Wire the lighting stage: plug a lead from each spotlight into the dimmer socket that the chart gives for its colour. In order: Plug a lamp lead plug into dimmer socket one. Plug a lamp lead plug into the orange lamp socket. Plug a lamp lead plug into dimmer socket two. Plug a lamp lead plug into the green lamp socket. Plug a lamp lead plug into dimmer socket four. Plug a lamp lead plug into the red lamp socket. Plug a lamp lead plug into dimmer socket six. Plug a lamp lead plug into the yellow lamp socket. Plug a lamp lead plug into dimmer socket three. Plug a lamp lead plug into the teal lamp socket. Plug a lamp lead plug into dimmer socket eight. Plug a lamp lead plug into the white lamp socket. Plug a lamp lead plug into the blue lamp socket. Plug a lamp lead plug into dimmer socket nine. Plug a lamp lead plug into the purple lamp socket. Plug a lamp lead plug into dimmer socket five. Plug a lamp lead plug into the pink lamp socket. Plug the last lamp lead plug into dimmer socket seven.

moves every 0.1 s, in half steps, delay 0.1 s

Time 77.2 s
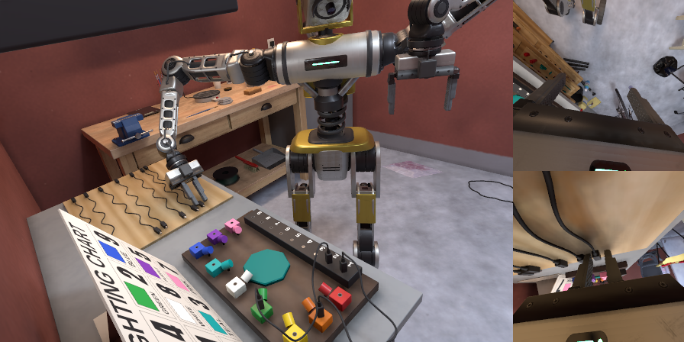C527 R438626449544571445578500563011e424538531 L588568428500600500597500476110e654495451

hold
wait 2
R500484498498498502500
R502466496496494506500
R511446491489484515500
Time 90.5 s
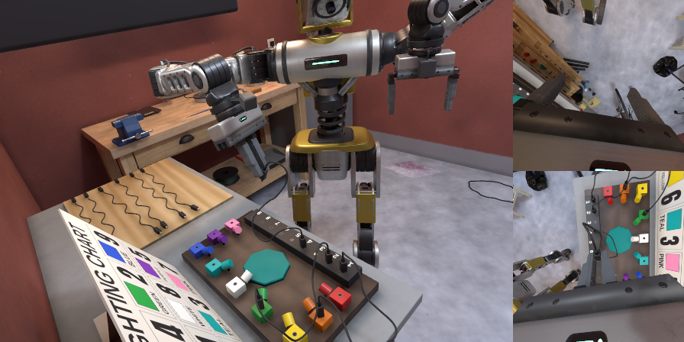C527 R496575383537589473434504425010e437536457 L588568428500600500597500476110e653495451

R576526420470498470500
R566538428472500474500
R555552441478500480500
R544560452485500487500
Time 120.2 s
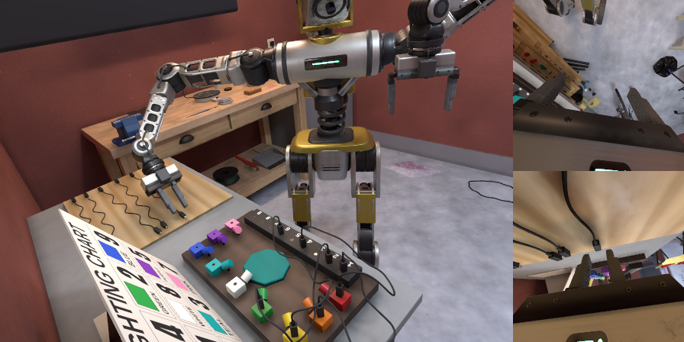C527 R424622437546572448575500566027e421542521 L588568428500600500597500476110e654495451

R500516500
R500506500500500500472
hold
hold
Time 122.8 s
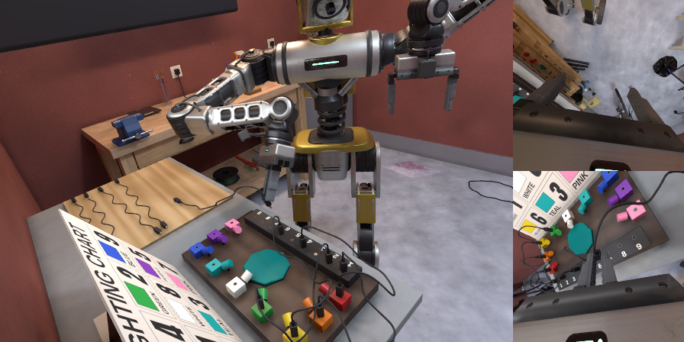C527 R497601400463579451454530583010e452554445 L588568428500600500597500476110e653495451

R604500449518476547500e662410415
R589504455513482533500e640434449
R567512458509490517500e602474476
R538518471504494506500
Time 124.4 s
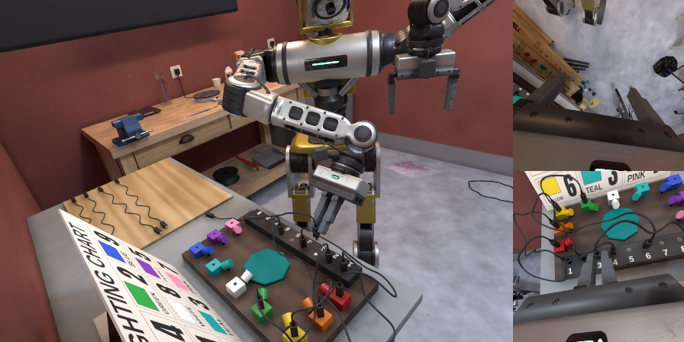C527 R515607375446571455436499577010e484544431 L588568428500600500597500476110e654495451

R497524492
R500520498
R500520500
R500522500
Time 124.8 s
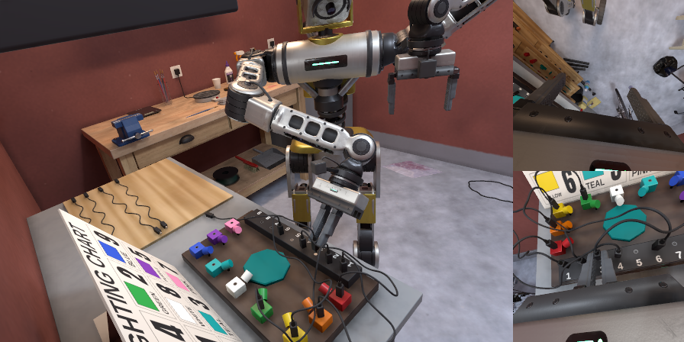C527 R514613373445570455436500577010e486548432 L588568428500600500597500476110e654495451

R502524500
R502526500
R500528500
hold
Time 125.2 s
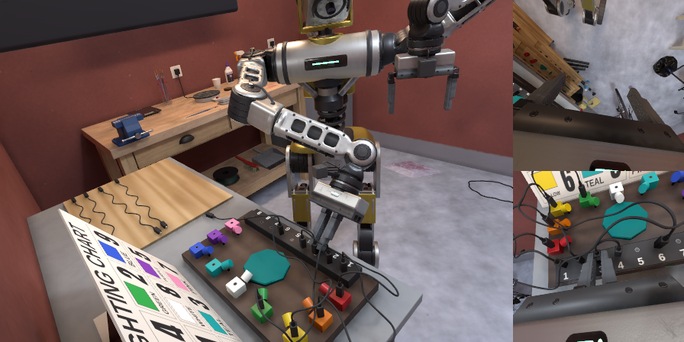C527 R514616373444569454436500577010e487550432 L588568428500600500597500476110e654495451

hold
hold
R502508500
R502500500
R502498502
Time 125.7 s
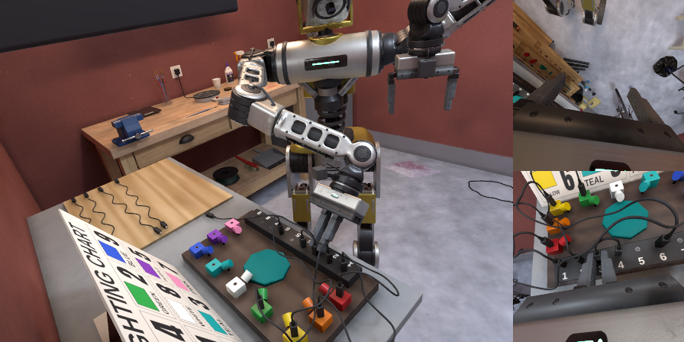C527 R514616373445569454436500577010e487550432 L588568428500600500597500476110e654495451

hold
hold
R502496502500500500511
hold
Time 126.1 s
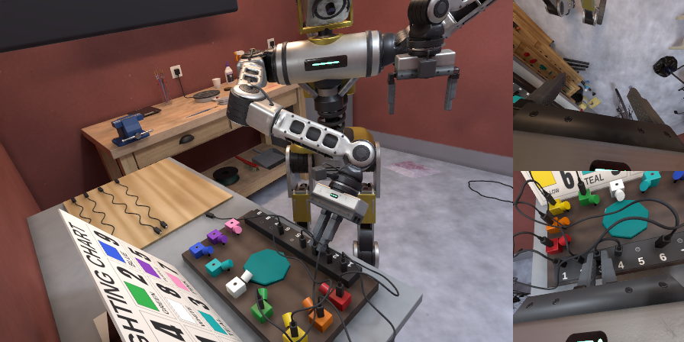C527 R514616373445570454436500577010e486549432 L588568427500600500597500476110e654495451

hold
R500500500
R500498500
R504492504
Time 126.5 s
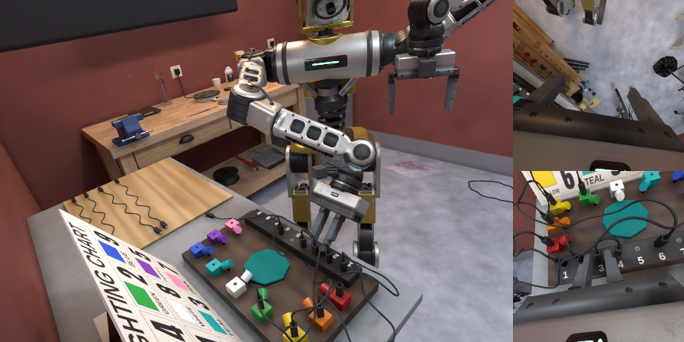C527 R514615373445570454436500577021e486549432 L588568428500600500597500476110e654495451

R511478509
R517460515502500500500
R516440521506496502500
R506424526516488503500
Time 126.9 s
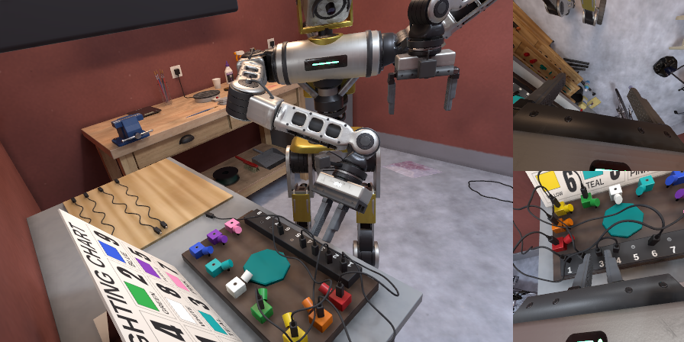C527 R517609376446571455435499576021e486546431 L588568428500600500597500476110e654495451

R486422529527480506500
R463428535537470507500
R439446543545464506500
R422472550546460504500
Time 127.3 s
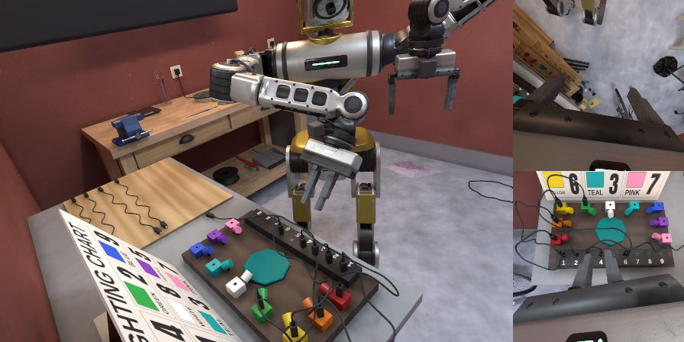C527 R512592383450578462423481561021e478535433 L588568428500600500597500476110e654495451

R412492555546458504506
R406504558544456502500
R405510560544454500500
R405512560544454498500e409492566
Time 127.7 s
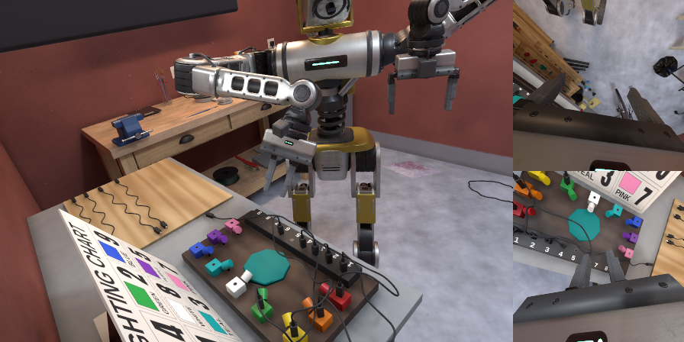C527 R493591395459588475410465524027e456530442 L588568428500600500597500476110e654495451

R407510560542454497500
R409510560540454495500
R407512560538452493500
R408514558537450491500
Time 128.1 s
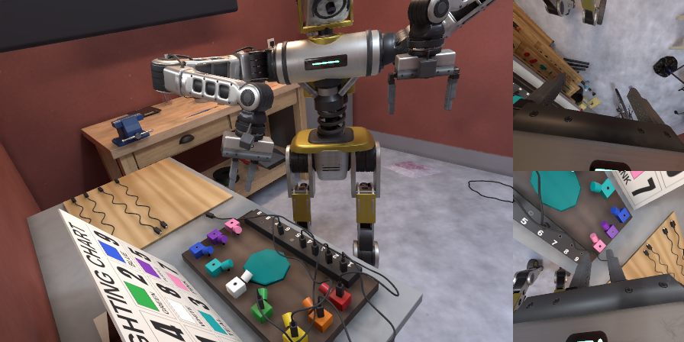C527 R473593408468594490408467480027e437529457 L588568428500600500597500476110e654495451

R410520557535450489500
R412528557535450487500
R414534555531452485500
R420538551527458486500
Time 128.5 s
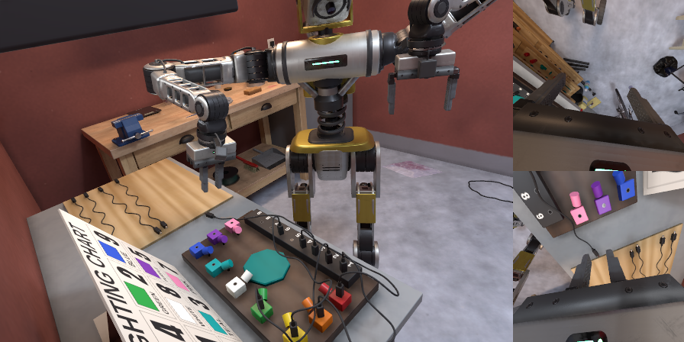C527 R451599423480598507423489437027e424534479 L588568428500600500597500476110e654495451

R435534541519468488500
R456522528511480493500
R475512514506490498500
hold
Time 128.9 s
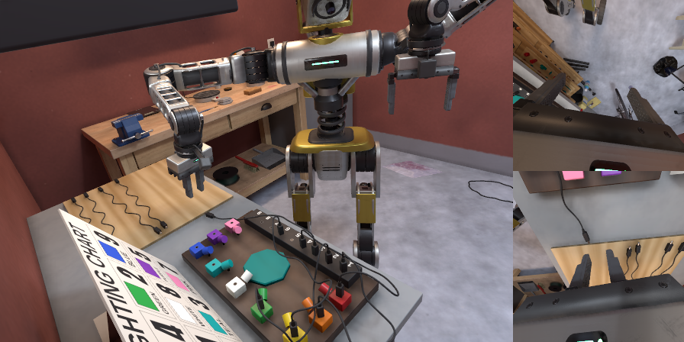C527 R441604429485598514434500425027e421537486 L588568428500600500597500476110e654495451

R498502500
hold
hold
R504510506505498508500e505490486
R511522511513496517500e511496463
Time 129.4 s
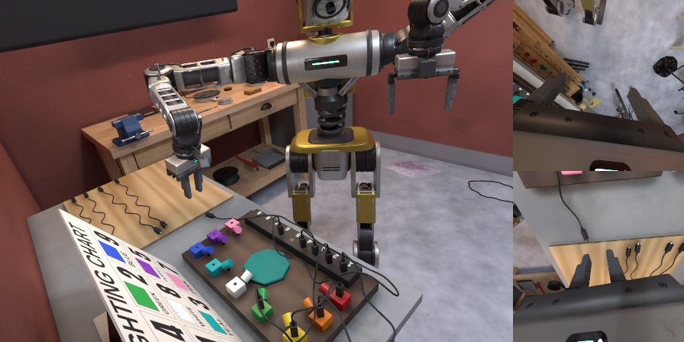C527 R440605430484598514434500424027e421537487 L588568428500600500597500476110e654495451

R520538518520492528500e521506438
R524548524527492534500
R520540520522494528500
R513528513514496519500
